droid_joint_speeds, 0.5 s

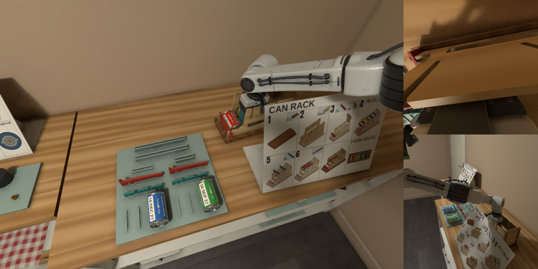R joints 52 84 -117 76 90 -63 33, 891 -234 59, 0 0 -100, -12 -99 0, 58. Torso joints 572. Base. Camera 510 162 606, 56 -27 -79, -43 -90 0

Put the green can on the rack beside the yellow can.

[0.10, 0.26, 0.12, 0.25, 0.14, -0.16, 0.07, 0.39, -0.006, 0.000, 0.000, 0.000]
